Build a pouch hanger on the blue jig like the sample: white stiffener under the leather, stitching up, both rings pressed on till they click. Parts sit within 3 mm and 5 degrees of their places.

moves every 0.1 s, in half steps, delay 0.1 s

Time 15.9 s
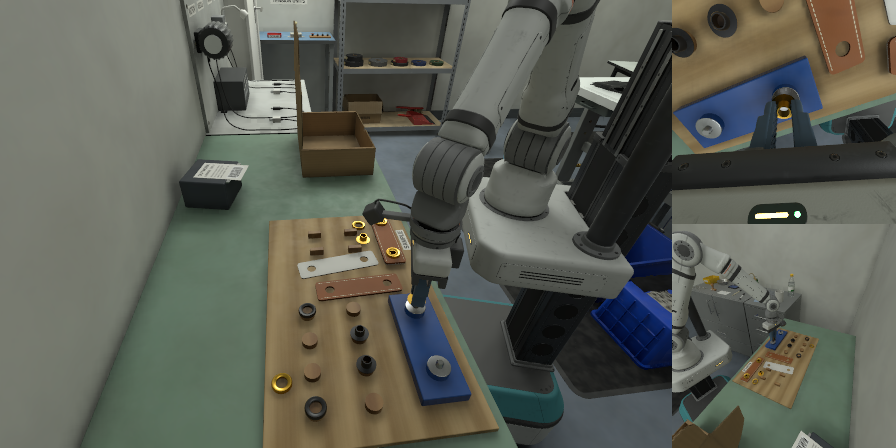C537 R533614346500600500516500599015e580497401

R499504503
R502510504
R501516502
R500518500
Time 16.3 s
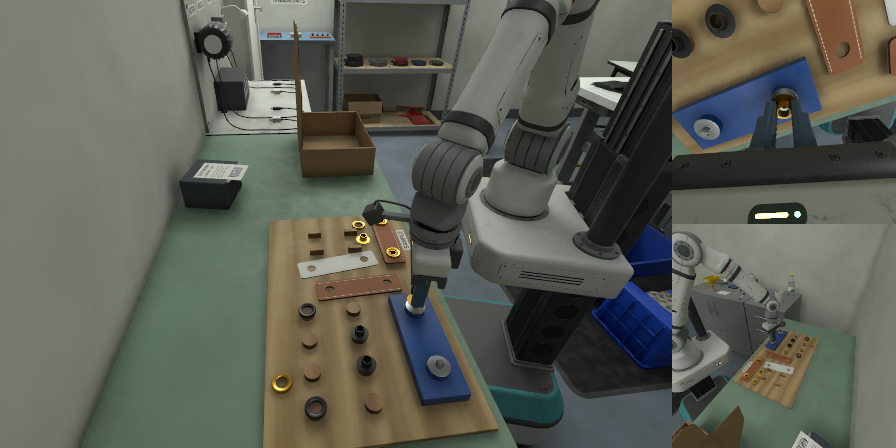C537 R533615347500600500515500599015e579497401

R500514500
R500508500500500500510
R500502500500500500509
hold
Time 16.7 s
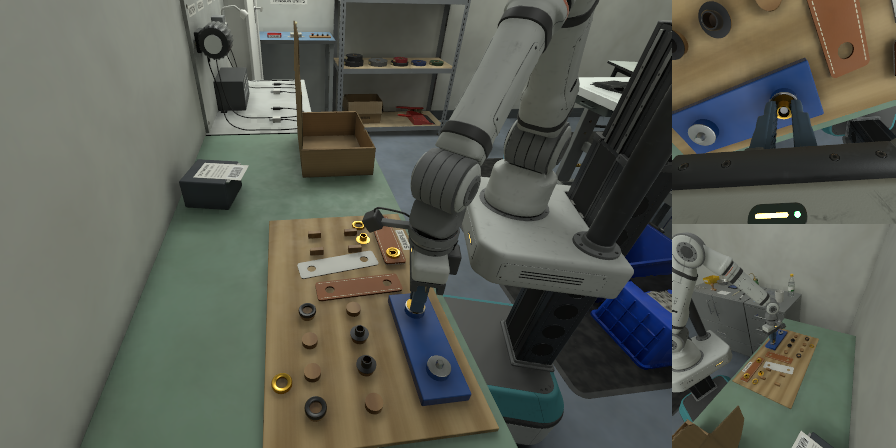C537 R533618347500600500515500599015e578498399

hold
R501496502
R500488500
R498476505
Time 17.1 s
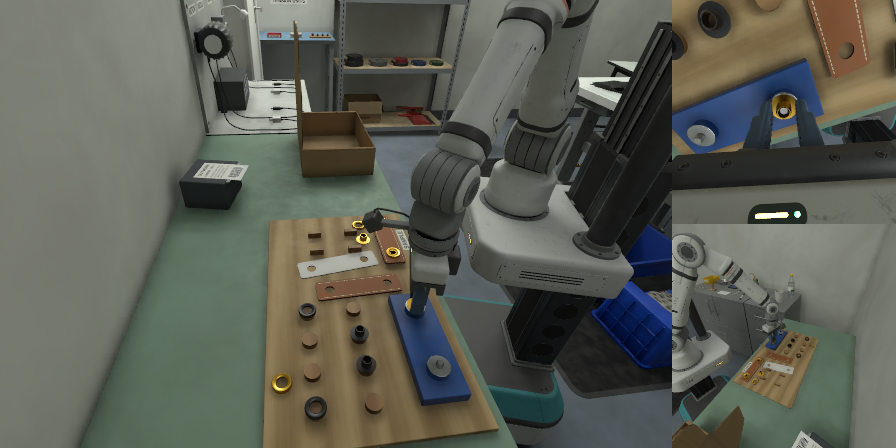C537 R533618347500600500515500599024e578498399

R490472526
R481474552500500500503
R473480575
R469486590
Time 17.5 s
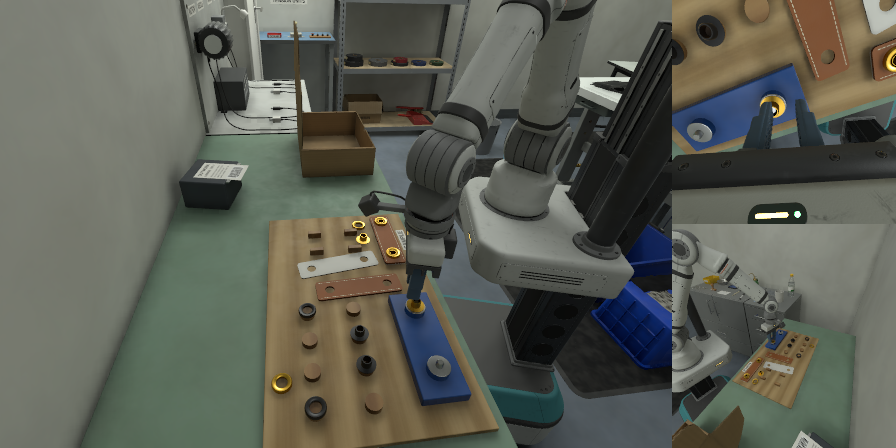C537 R531613352500600500515500599024e580495404

R465490596
R463492596
R465494596
R465494596
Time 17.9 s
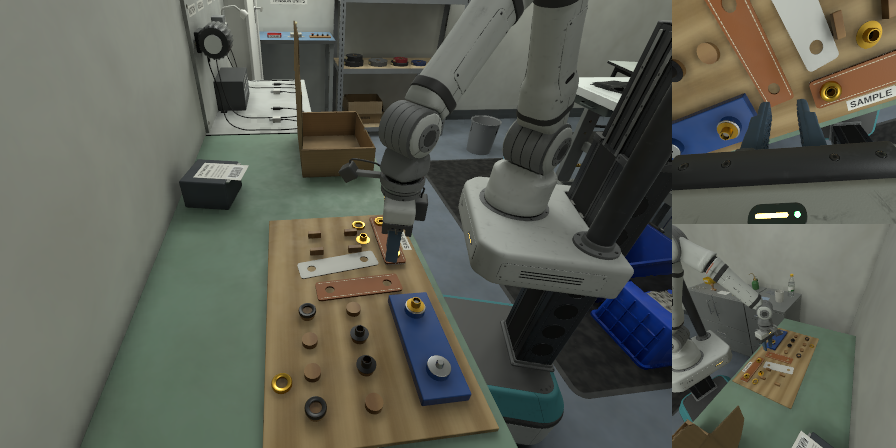C537 R524610372500600500515500599027e580492415

R466498597
R465506591
R475528569
R486546543
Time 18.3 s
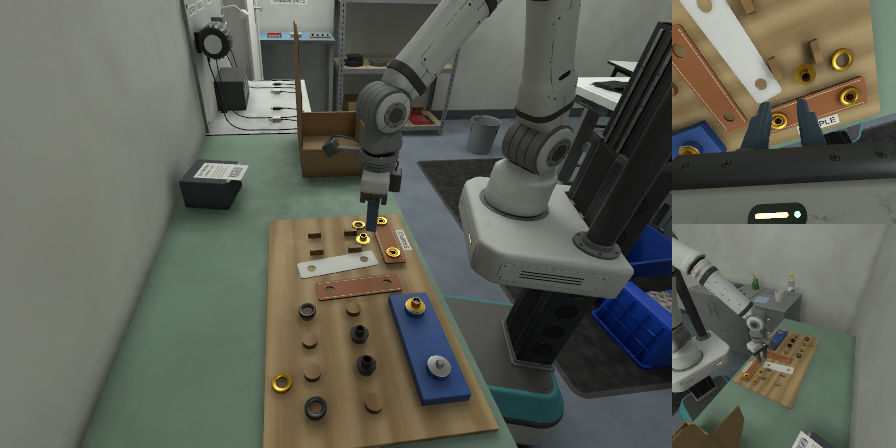C537 R516610393500600499515501599027e579491423

R493546518
R498534505
R500516500
hold
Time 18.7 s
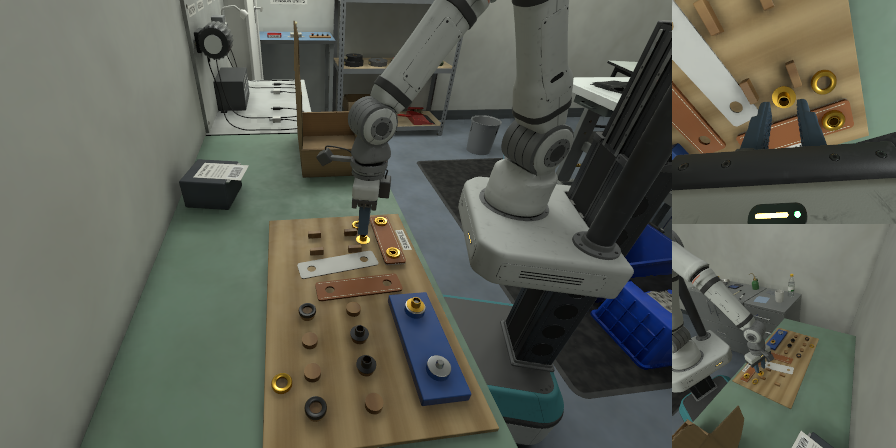C537 R514619399500600500515500599027e573493423

hold
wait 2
R502506499500496500500
R503514501500492500500
R501520502500492500500
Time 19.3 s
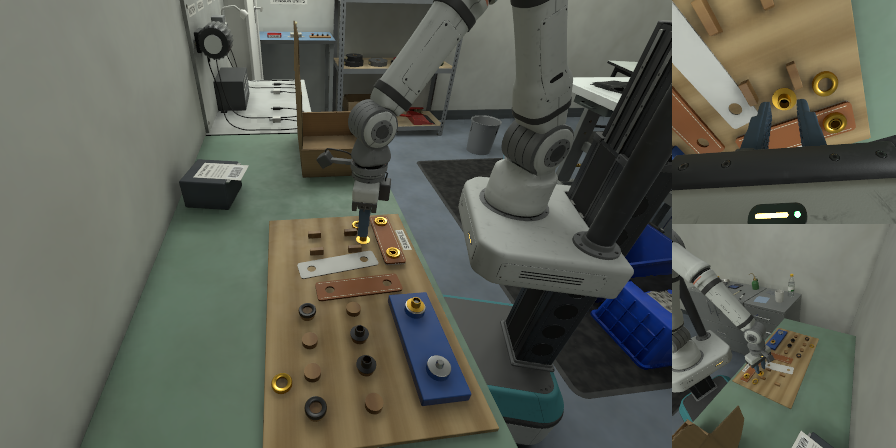C537 R514620399500600500514500599027e572494422

R500520500500492500500
R500518500
R500514500
R500508500
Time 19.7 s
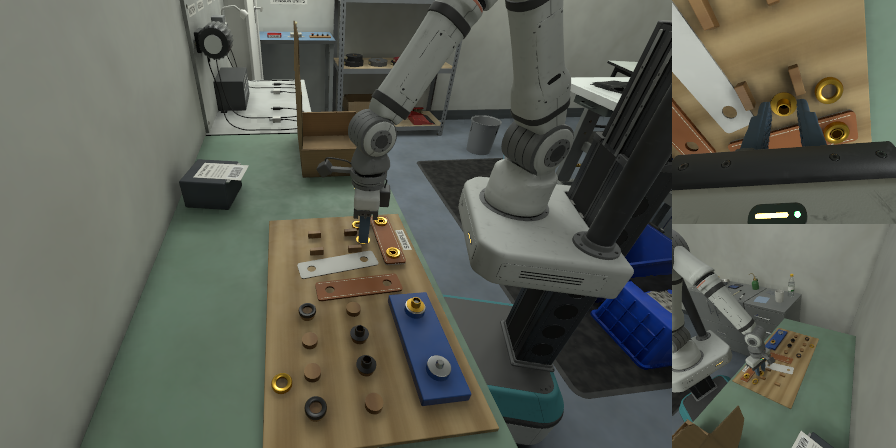C537 R514624399500600500509500600027e570495421

R500502500500500500483
R502500499
hold
hold
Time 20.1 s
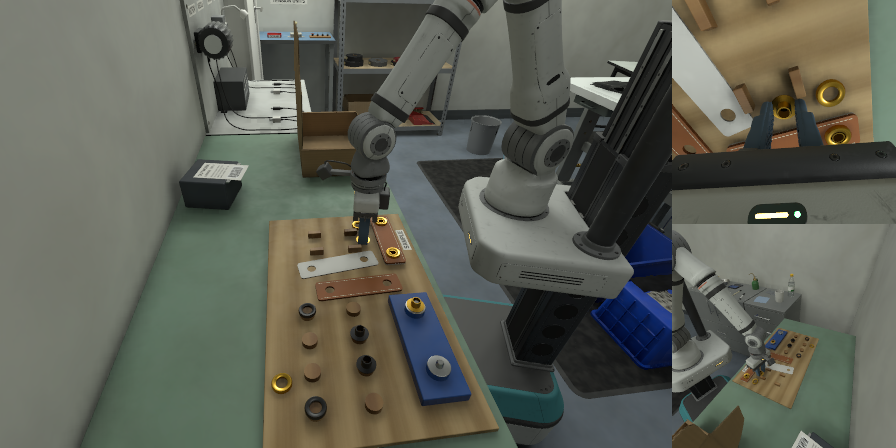C537 R514625399500600500509500600018e569496421

hold
hold
R500500500500500500495
R500500500500500500504
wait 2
R500488500
R501474497
R506456484498498501500
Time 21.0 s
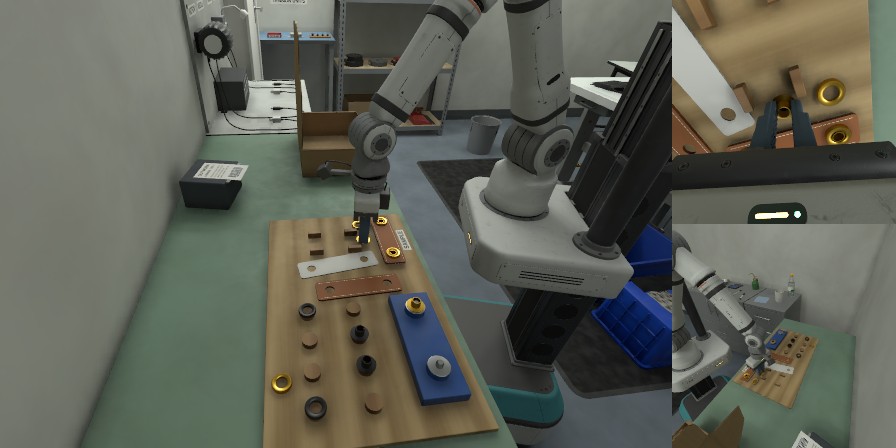C537 R514624399500600500509500600015e569495421

R511446465
R518458436500496500500
R523476412502494499500
R527490401500492500500
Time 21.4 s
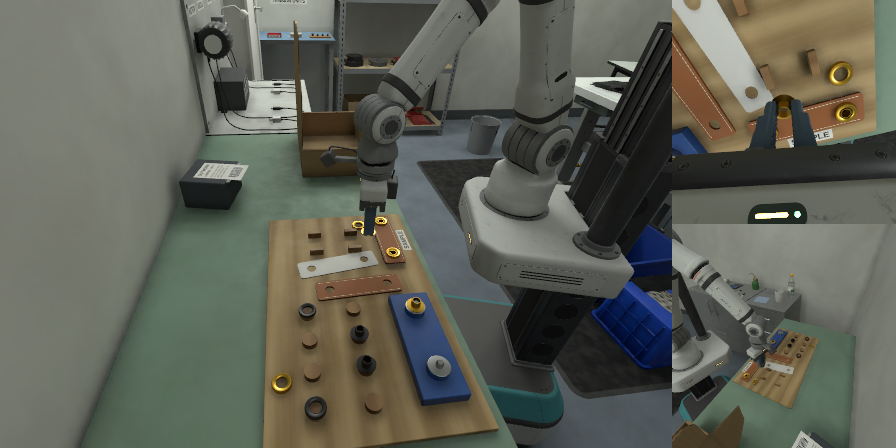C537 R517615391500600500507500600015e576492421

R529492400498492501500
R529494400498492501500
R528496399499490498500
R526494399499490498500
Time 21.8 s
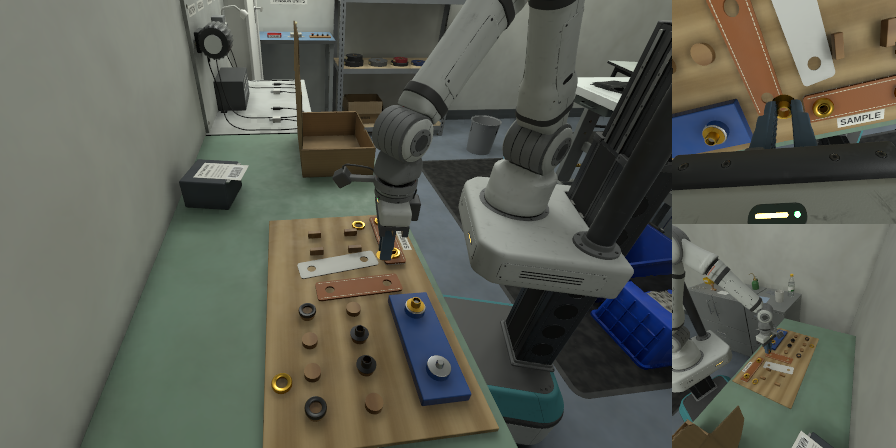C537 R523613370499600500501500600015e578494412

R527494401500492500500
R529494400500492500500
R529496400497492499500
R527494401497492499500
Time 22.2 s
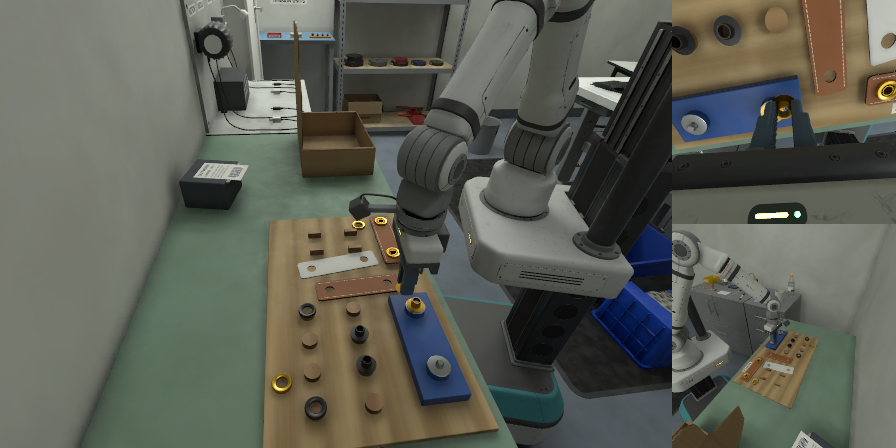C537 R529612348499600501495499600015e579497402

R527494401498492501500
R528500408500494500500
R524506420500496500500
R513514449
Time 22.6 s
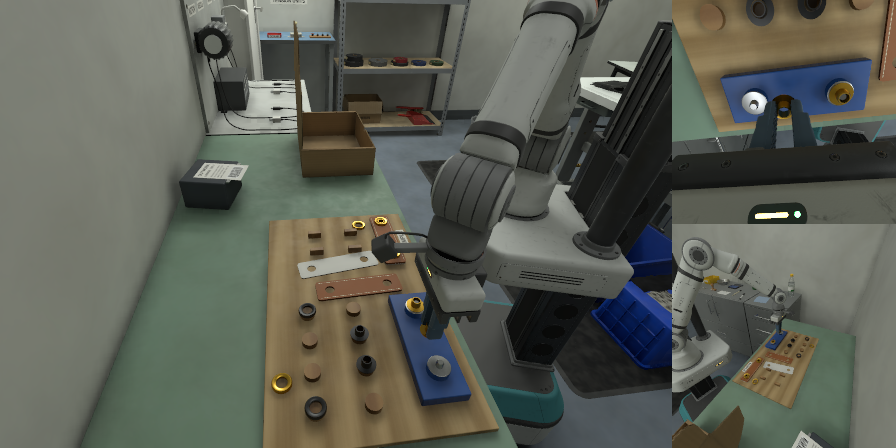C537 R535611327500600501489499599015e579502390

R506520478
R502514495
hold
R500500500
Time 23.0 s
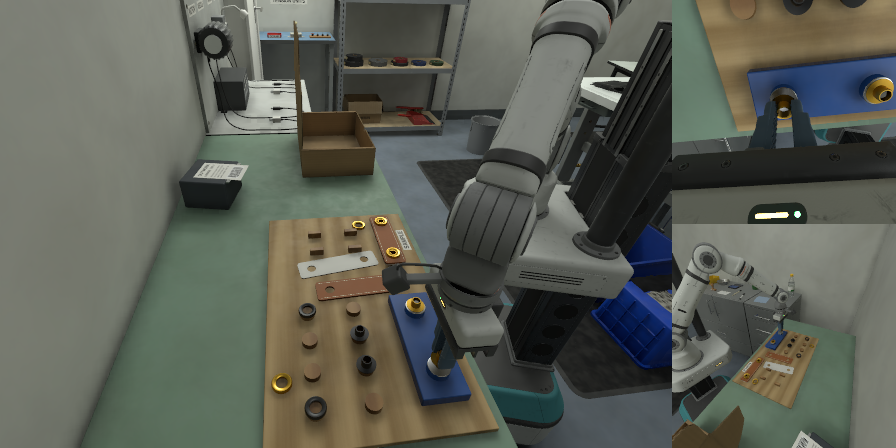C537 R537614320499600500488500599015e579506385

R498500501500498500500
hold
hold
R500504500
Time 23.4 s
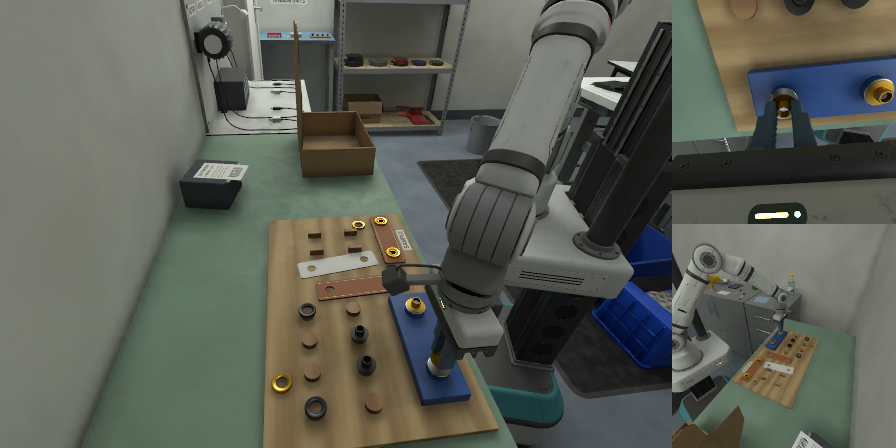C537 R537614320499600500487500599015e579506385

R500508500
R498514501
R498516501
R500514500
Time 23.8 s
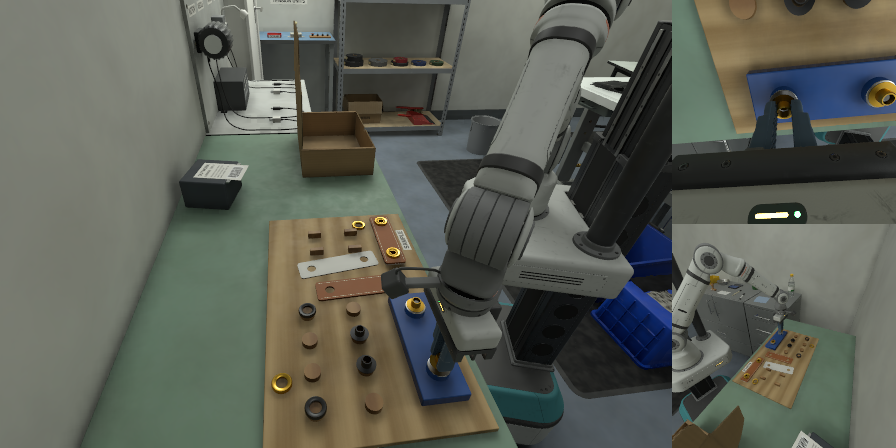C537 R537616320500600500488500599015e578506385

R500508500500500500510
R500504500500500500509
hold
R500498500
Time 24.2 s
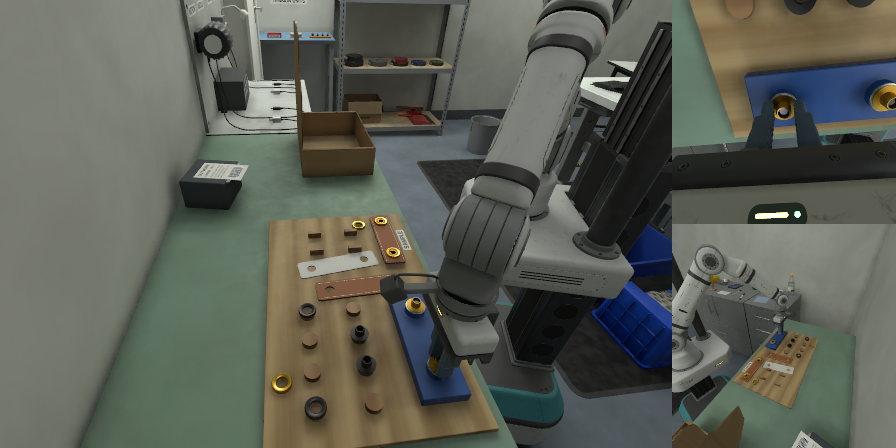C537 R537618320500600500487500599024e578507384

R500496500
R500486500
R498476505500500500530
R484474524
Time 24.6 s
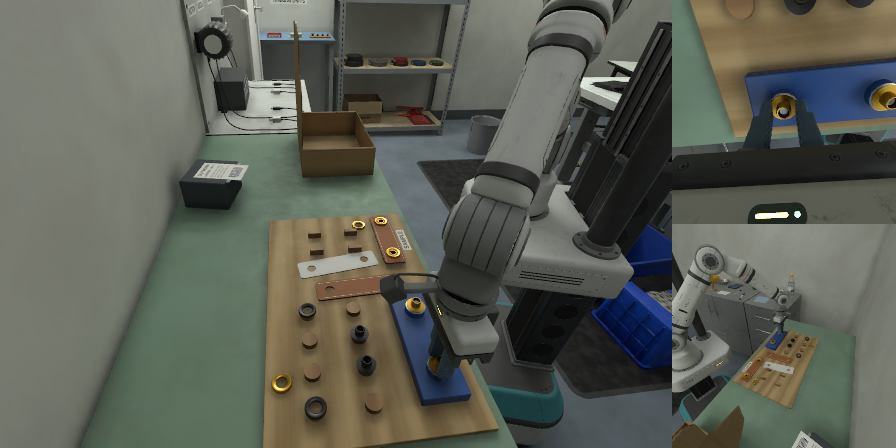C537 R537617320500600500488500599024e578507384

R470478548500498500500
R456486569500496500500
R450492580500494500500
R445496585500492500500
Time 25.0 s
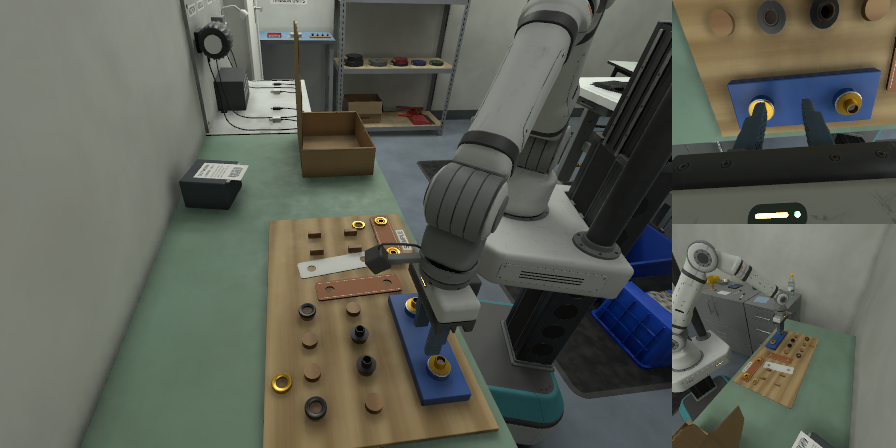C537 R531612329500600500486500599041e577503391

R446498587500492500500
R446498587500492500500
R446500587500492500500
R446500587500492500500
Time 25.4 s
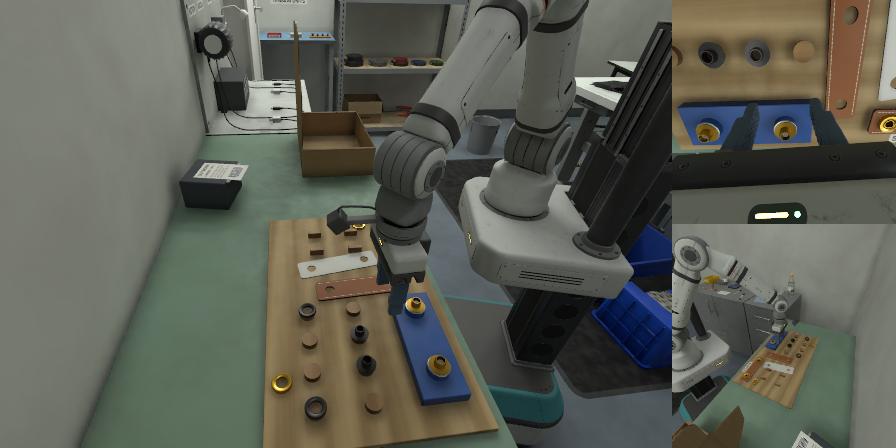C537 R519612347500600499480501598054e573500400

R446498587501492502500
R446498587503492501500
R449504583502494499500
R455518574500494500500
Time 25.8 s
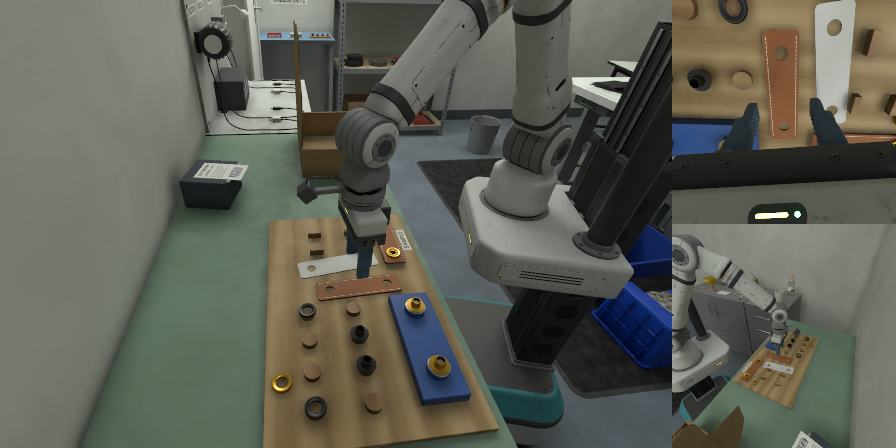C537 R507612366500600500474500597054e569499409

R464532559
R481536532
R493530509
R500516500
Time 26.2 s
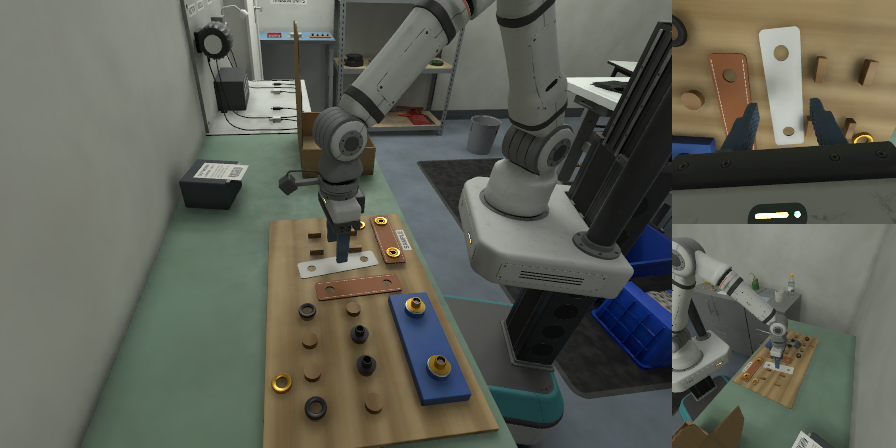C537 R500617379500600499471501596054e563501412

hold
hold
hold
hold
R500508500
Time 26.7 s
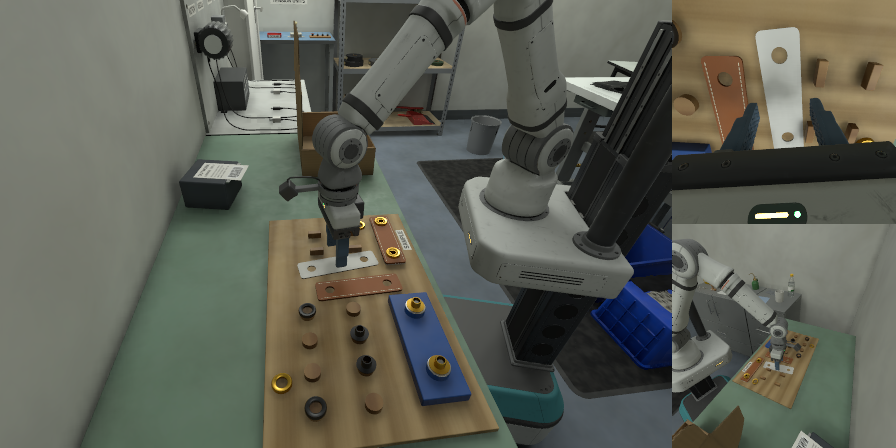C537 R500619379500600500472500596054e562501412

R500516500
R500522500
R500522500
R500520500
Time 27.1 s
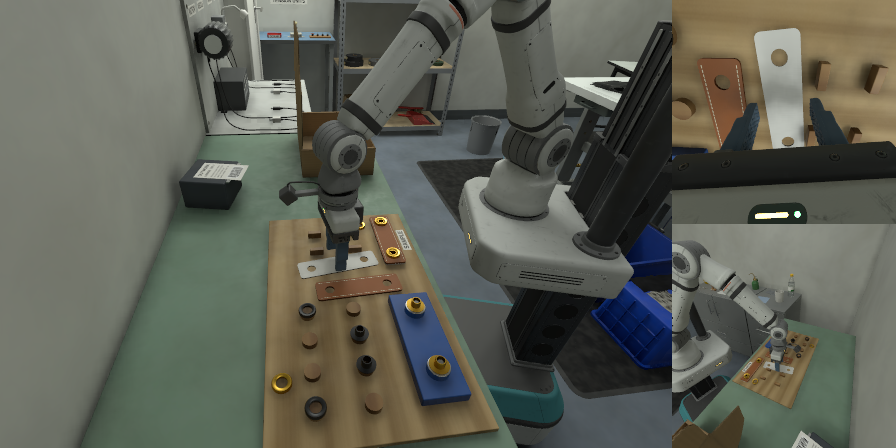C537 R500622379500600500472500596054e561503411

R500516500
R500510500
R500504500500500500484
hold
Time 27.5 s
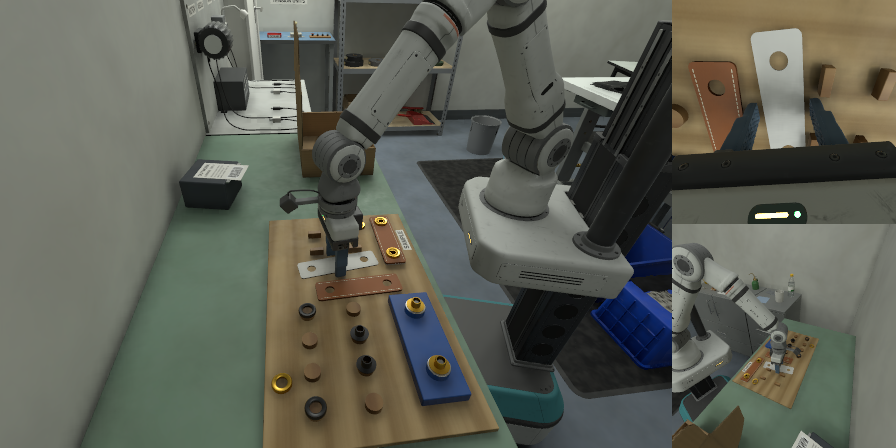C537 R500626378500600500472500596054e559504410

R503500501
hold
hold
hold
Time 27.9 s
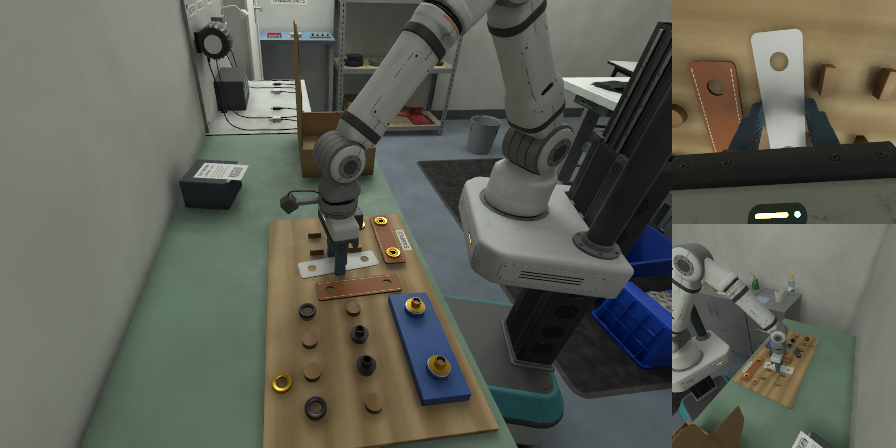C537 R500626379500600500472500596043e559504410

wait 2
R500486500
R503470497500498500500
R515452480500484500500
R529444461500466500500
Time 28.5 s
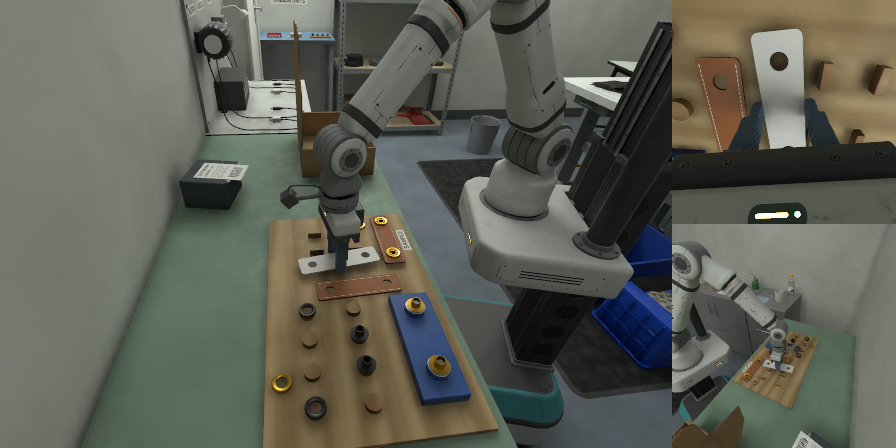C537 R500622378500600500470500595043e561503411

R544458440500450500500
R554478429500438500500
R557490425500432500500
R554492429500432500500
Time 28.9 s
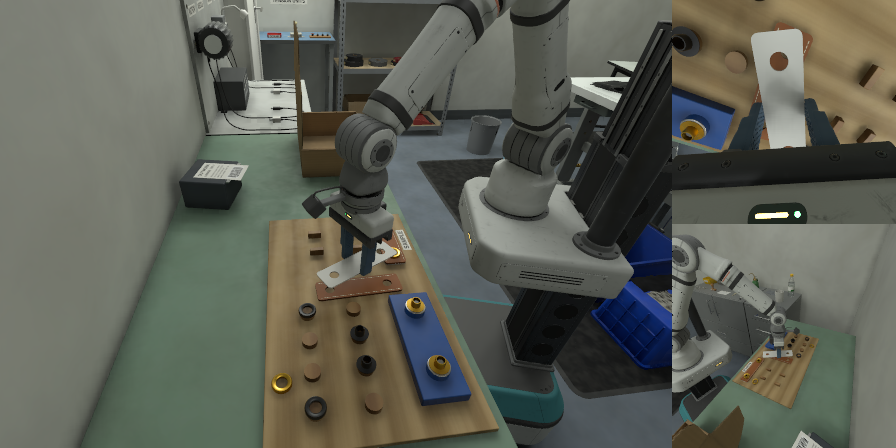C537 R510614365499600500435500576043e569499408

R551494432499432498500
R551494432499432498500
R552492430500432500500
R555492426498432501500
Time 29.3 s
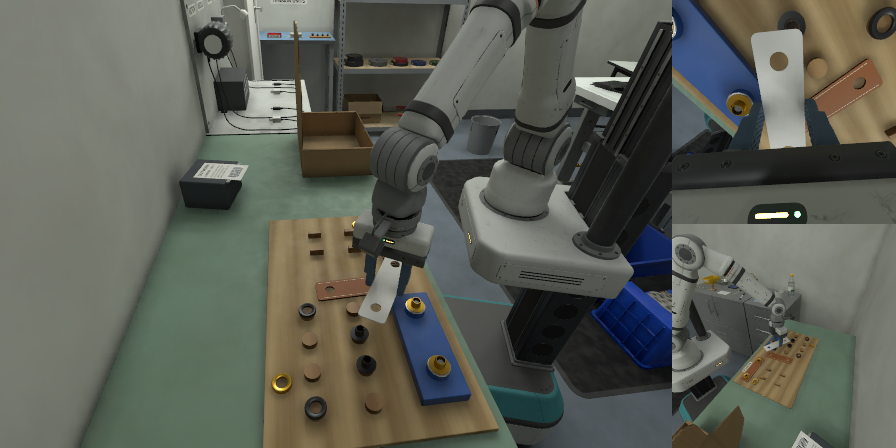C537 R522613350500600500406500534043e574499402

R557496425499438498500
R554498429499448498500
R539504448500464500500
R522510471498482501500
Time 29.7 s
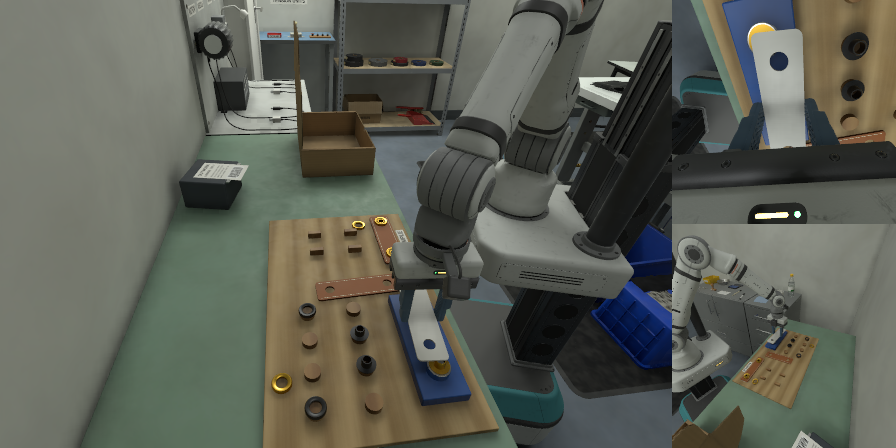C537 R533612334500600501400500491043e578500395

R509510490
hold
R500500500500500500500
hold
hold
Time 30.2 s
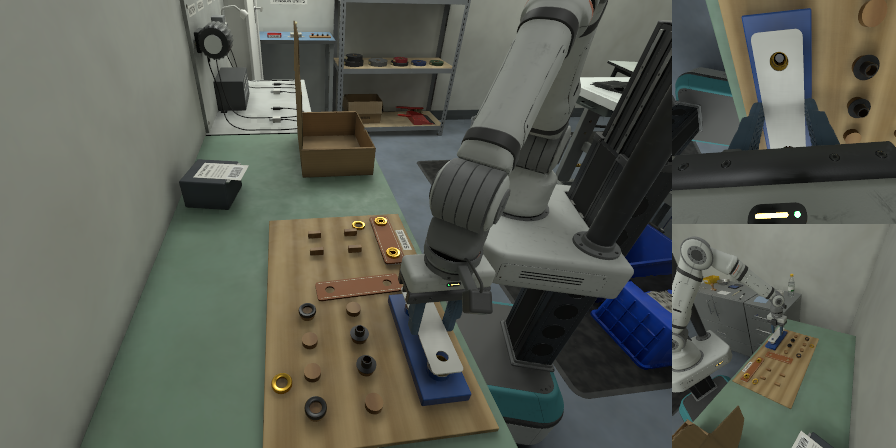C537 R535614332500600500401500487043e579501393

R500504500
R500508500
R499512498
R499514498
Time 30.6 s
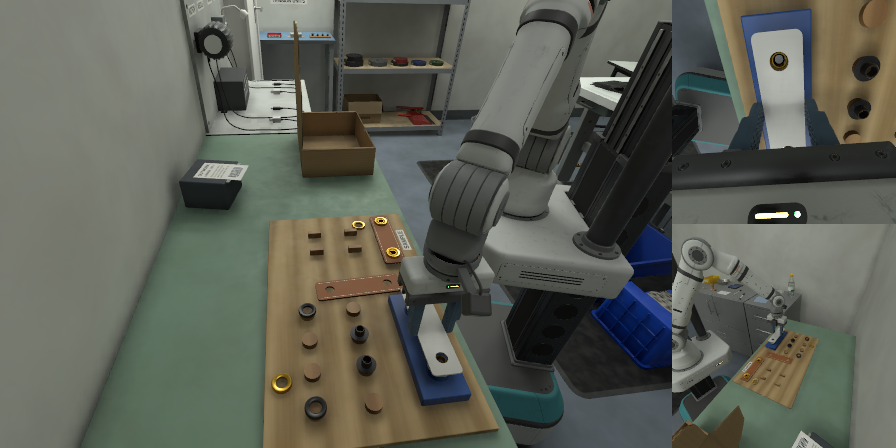C537 R535615332500600500401500486043e579502392

R500514500
R501514502
hold
R500502500
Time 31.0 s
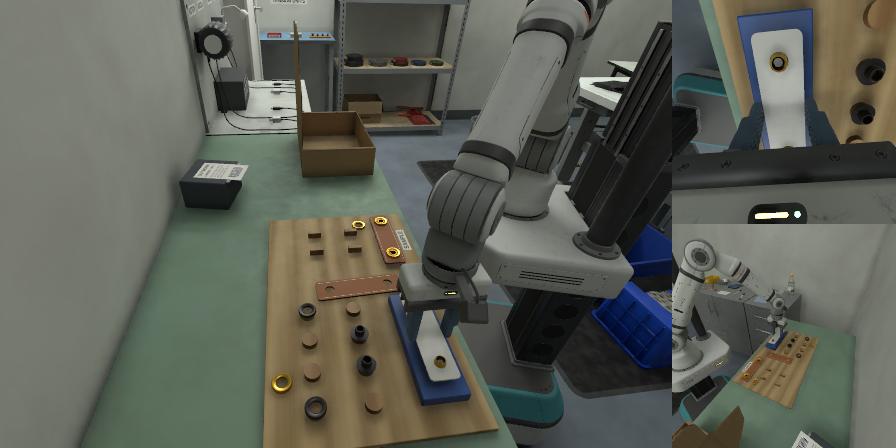C537 R535618332500600500401500486043e578503391

hold
hold
R500500500500500500510
R500500500500500500509
hold
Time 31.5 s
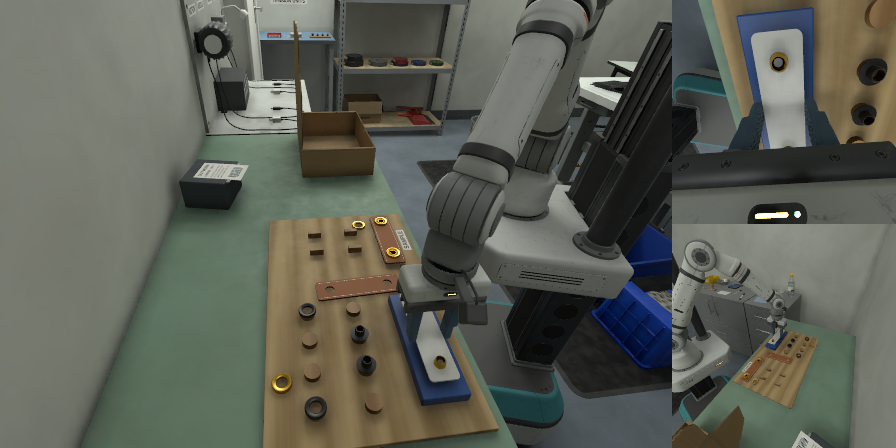C537 R535618332500600500401500486047e578503391

hold
R500494500
R499480503500502500500
R487472516500518500500
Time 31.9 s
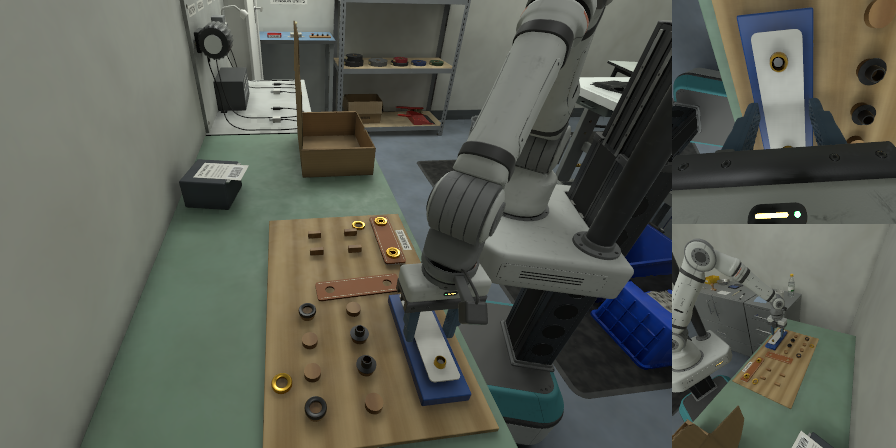C537 R535617332500600500401500487052e578503391

R468474538500540500503
R457482551500556500500
R458490553500564500500
R462496549500568500500
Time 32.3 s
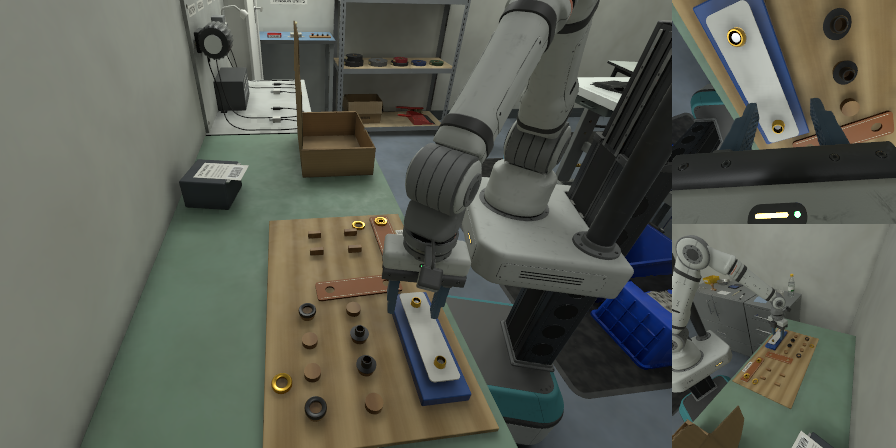C537 R528612340500600500402500518055e577500396

R463498544500568500500
R463498544502568499500
R464498544502568499500
R464498544500566500500
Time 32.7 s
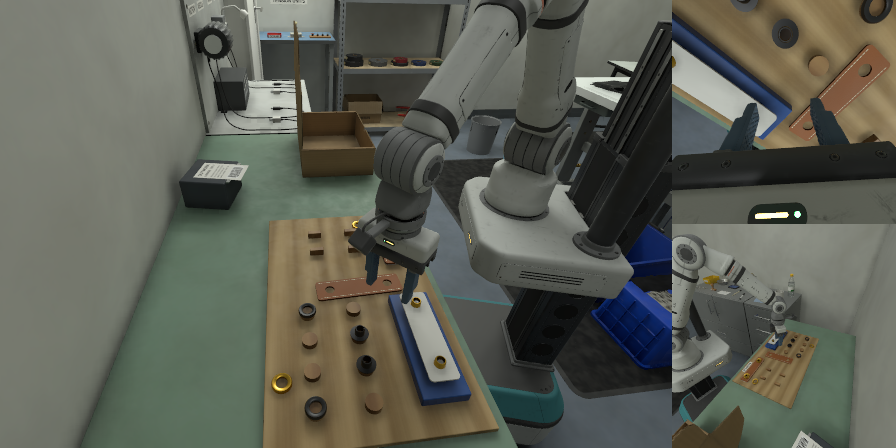C537 R520612350500600500424500565055e574499401

R463500546500566500500
R460510550501566502500
R460524550503564501500
R470532537502550499500
